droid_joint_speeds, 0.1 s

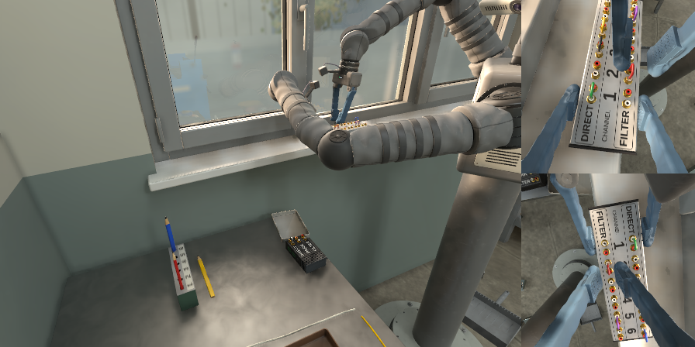R joints 146 -7 -137 92 -36 60 156, 483 81 1118, 9 13 -99, 85 -53 1, 18. L joints 76 35 -60 80 158 -123 150, 525 106 1063, -35 -56 -75, -84 54 0, 74. Camera 137 1042 1428, 52 -71 -47, -82 -57 -5

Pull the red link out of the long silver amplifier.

[-0.08, -0.03, -0.04, 0.05, 0.00, -0.16, 0.07, 0.86, -0.01, 0.00, 0.00, 0.00, -0.01, 0.01, -0.01, 0.48]
